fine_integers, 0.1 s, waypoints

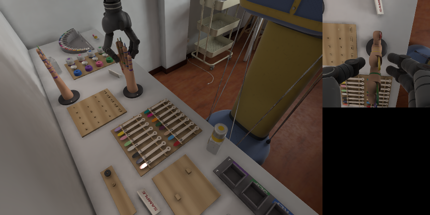R 664 -310 982, 2 1 -100, -100 -8 -2, 45, tips 0 -35 177, 15 33 178, -15 33 178. Base. Camera 853 332 1365, -32 -58 -75, -85 53 -5
66424,-31032,98162,-22995,21130,-200,4548,0,-3498,17664,1517,3287,17763,-1517,3311,17776,0,0,0

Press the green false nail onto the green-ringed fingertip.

66424,-31032,97362,-22957,21144,-195,4480,0,-3460,17657,1517,3297,17756,-1517,3325,17772,3,1,1
